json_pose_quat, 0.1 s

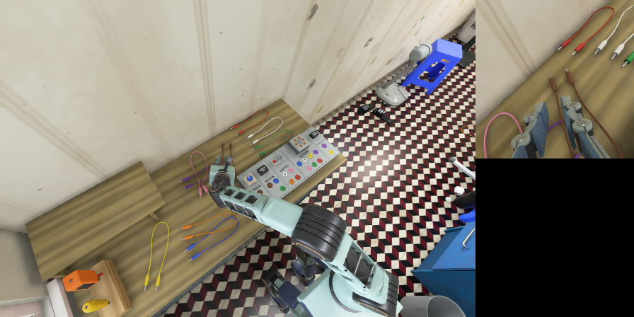R 705 85 81, 66 -45 -61, -60 -80 -7, 21. Base. Camera 314 325 952, 36 -30 -88, -58 -81 4
{"arm": {"position": [0.705, 0.085, 0.081], "rotation": [0.112, 0.845, -0.299, 0.429], "gripper": 0.021}, "base": [0.000, 0.000, 0.000]}

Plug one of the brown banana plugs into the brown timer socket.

{"arm": {"position": [0.725, 0.074, 0.065], "rotation": [0.130, 0.852, -0.243, 0.446]}}
